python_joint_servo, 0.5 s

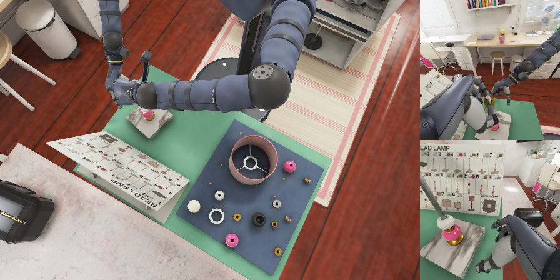R joints 68 33 -110 79 54 -7 72, 571 -49 69, -13 56 -82, 97 23 0, 59, tips 15 -4 125, 15 97 125, 6 43 75, -10 41 66, -22 39 59. L joints 105 36 -125 93 -36 26 168, 541 53 279, -33 -38 -86, -76 65 0, 11, tips 17 -29 106, 18 -64 108, 7 -45 63, -10 -42 56, -22 -41 51. Torso joints 739. Base. Camera 602 554 1081, -18 -24 -95, -80 60 0
right.servo_j([1.180, 0.573, -1.915, 1.377, 0.944, -0.129, 1.258])
right.gripper.move(0.059)
right.move_thumb(0.015, -0.004, 0.125)
right.move_index(0.015, 0.097, 0.125)
right.move_middle(0.006, 0.043, 0.075)
right.move_ring(-0.010, 0.041, 0.066)
right.move_little(-0.022, 0.039, 0.059)
left.servo_j([1.833, 0.634, -2.186, 1.626, -0.636, 0.455, 2.939])
left.gripper.move(0.011)
left.move_thumb(0.017, -0.029, 0.106)
left.move_index(0.018, -0.064, 0.108)
left.move_middle(0.007, -0.045, 0.063)
left.move_ring(-0.010, -0.042, 0.056)
left.move_little(-0.022, -0.041, 0.051)
torso.move(0.739)
base.move(0.000, 0.000, 0.000)

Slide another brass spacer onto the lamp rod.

right.servo_j([1.179, 0.573, -1.914, 1.378, 0.944, -0.130, 1.258])
right.move_little(-0.021, 0.039, 0.059)
left.servo_j([1.556, 0.595, -2.133, 1.494, -0.636, 0.367, 2.759])
left.gripper.move(0.000)
left.move_thumb(0.017, -0.034, 0.104)
left.move_index(0.019, -0.057, 0.104)
left.move_ring(-0.010, -0.041, 0.056)
left.move_little(-0.021, -0.041, 0.051)
